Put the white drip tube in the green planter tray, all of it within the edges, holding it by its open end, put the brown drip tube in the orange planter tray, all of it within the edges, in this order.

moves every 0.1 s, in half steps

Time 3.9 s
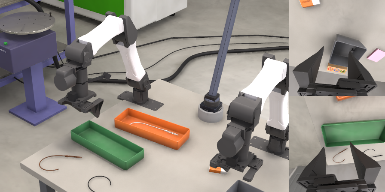C531 R453737617502600500583499444075 L575739536499600501584501445075

R500500500500500500460
R502502496497488502460
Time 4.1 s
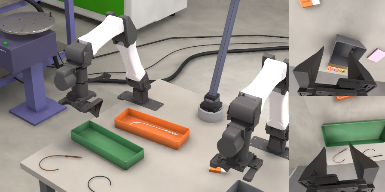C531 R453737617502600500583499445060 L575739536499600501584501445075

R507504489489470504460
R522512490481446507467
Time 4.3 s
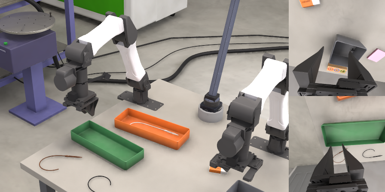C531 R453738617501600500585499447020 L575739536499600501584501445075

R542522496477418509500
R566524505474394511500
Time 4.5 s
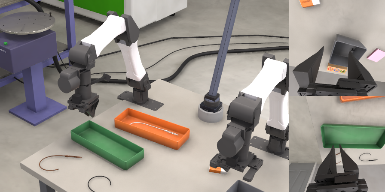C531 R454740618501600499589498455016 L575739536499600501584501445075

R587526514471376514500
R597530520471366514500
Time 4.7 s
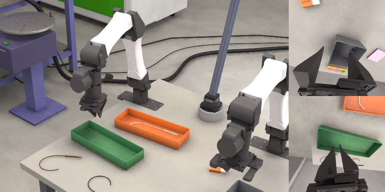C531 R462742621500600494598499483016 L575739536499600501584501445075

R605536524473364518500
R602540528476364519500
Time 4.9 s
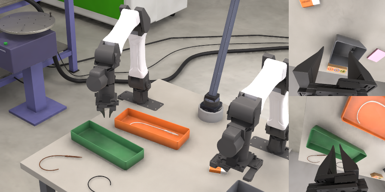C531 R470744624500600490599501511016 L575739536499600501584501445075

R597540531478366522500
R588538532481374523500
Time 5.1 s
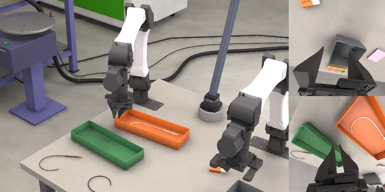C531 R477748627501599487592504538016 L575739536499600501584501445075

R579536532482384525500
R565530527484406521500
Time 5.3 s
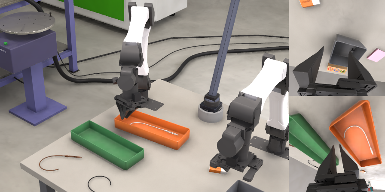C531 R484750630501599484579509560016 L575739536499600501584501445075

R545524522489430516500
R527516514493454511500
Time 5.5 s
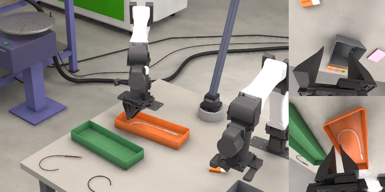C531 R488752633501598483568512573016 L575739536499600501584501445075

R512508505
R504504500
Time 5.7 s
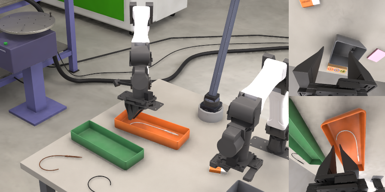C531 R489753633501598482563513576016 L575739536499600501584501445075

hold
hold
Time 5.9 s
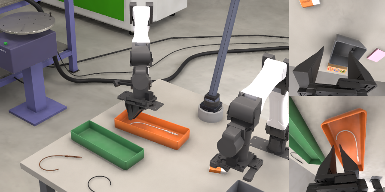C531 R489753633501598482562514577016 L575739536499600501584501445075

hold
R497504499
R490514494498498504500
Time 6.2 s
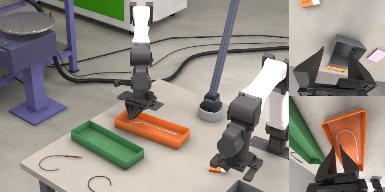C531 R489753633501598482562514577016 L575739536499600501584501445075

R482528490496500505500
R480546489496502505500
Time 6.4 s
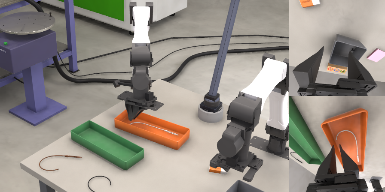C531 R489753633501598481562514577016 L575739536499600501584501445075

R480564489
R482574497500502504500
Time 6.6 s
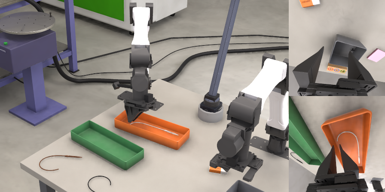C531 R488756633500598480562515577016 L575739536499600501584501445075

R488572503502500503500
R490558506502500503500
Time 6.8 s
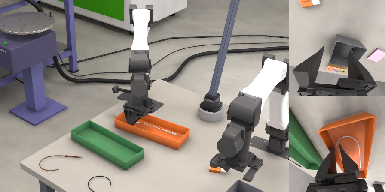C531 R487761633500598482563514577016 L575739536499600501584501445075

R491542505502500503500
R491528505
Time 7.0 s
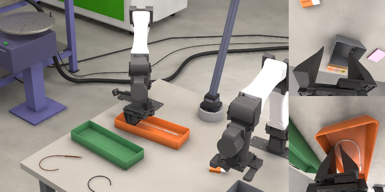C531 R487763634500599483563514577016 L575739536499600501584501445075

R491526505502500503500
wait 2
R491524505502500503497
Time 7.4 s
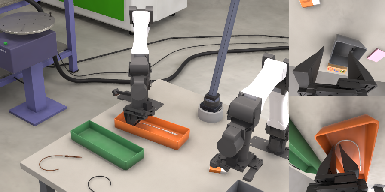C531 R487763634500599483563514577016 L575739536499600501584501445075

R491526505502500503496
hold
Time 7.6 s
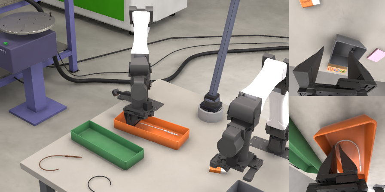C531 R487763634499598482563514577012 L575739536499600501584501445075

R493526509504500502497
hold
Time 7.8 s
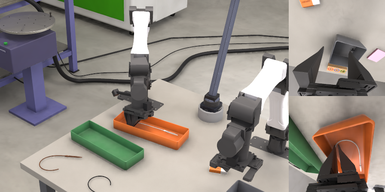C531 R487764633499598482563515577009 L575739536499600501584501445075

R494524510504500500497
hold
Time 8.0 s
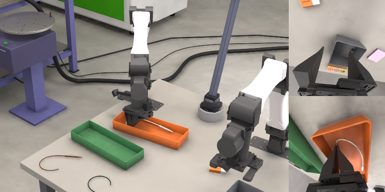C531 R487764633499598481563515577002 L575739536499600501584501445075

R495524512
hold
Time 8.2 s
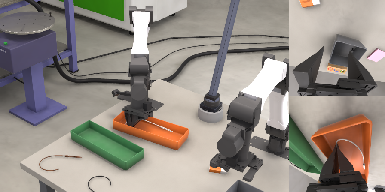C531 R487764633499598481563515576002 L575739536499600501584501445075

hold
R497522511
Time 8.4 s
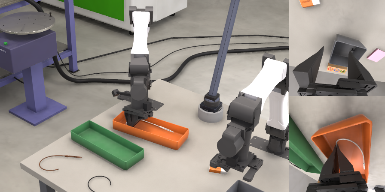C531 R487764633499598481563515576002 L575739536499600501584501445075

R499516510
R501514509
hold
R503502512
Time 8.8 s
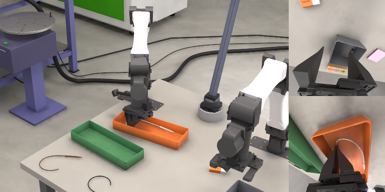C531 R487764633499598481563515576002 L575739536499600501584501445075

R505480516508500498500
R507456524511504498500
R510430533512508500500
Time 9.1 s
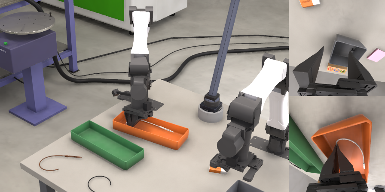C531 R487763633499598481562515577002 L575739536499600501584501445075

R515398538511518503500
R520364530505528504500
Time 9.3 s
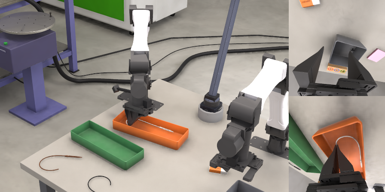C531 R487759635499599485564512576002 L575739536499600501584501445075

R525340527500536507500
R529324525495546507500
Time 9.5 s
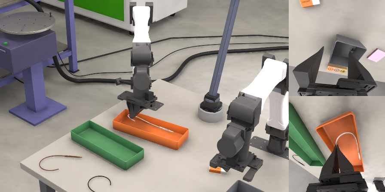C531 R489750635498599483567514573002 L575739536499600501584501445075

R533316520492552510500
R535318516490554511500
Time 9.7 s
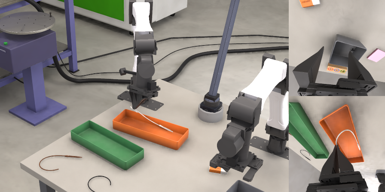C531 R491738634496598480572517567002 L575739536499600501584501445075

R537320508484556509500
R538324498475554505500
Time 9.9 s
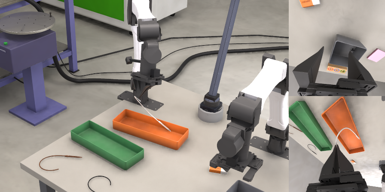C531 R495725633493596474578522559002 L575739536499600501584501445075

R533336485466552501500
R526350469457546497500
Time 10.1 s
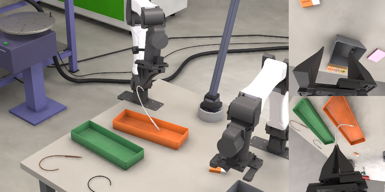C531 R498713631491594468583525550002 L575739536499600501584501445075

R507374452458544495500
R481406437469542490500
